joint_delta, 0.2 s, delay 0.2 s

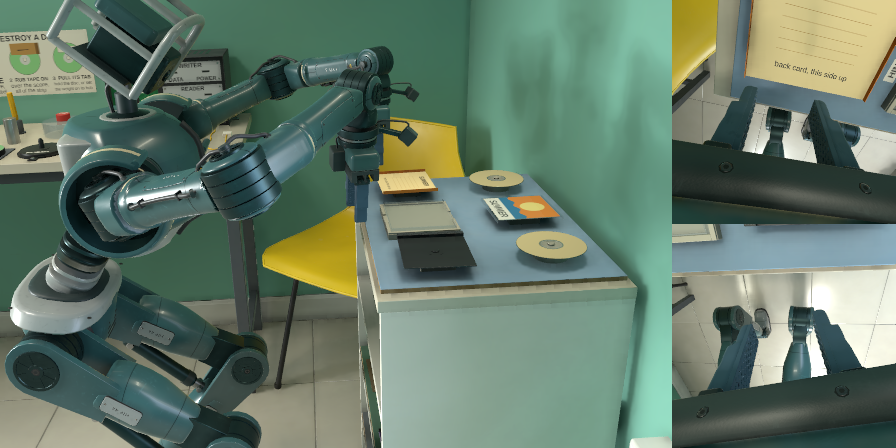R joints 113 42 -92 99 -65 96 -131, 437 -155 111, -3 12 -99, 17 -98 -13, 51. L joints 108 40 -91 85 -78 101 -133, 508 217 89, 0 0 -100, 3 -100 0, 48. Torso joints 164. Base. Camera 371 -1278 537, 2 93 -38, 100 -4 -4

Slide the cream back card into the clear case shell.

R460384498257493503313474 L486487489371468499388468 B500500500
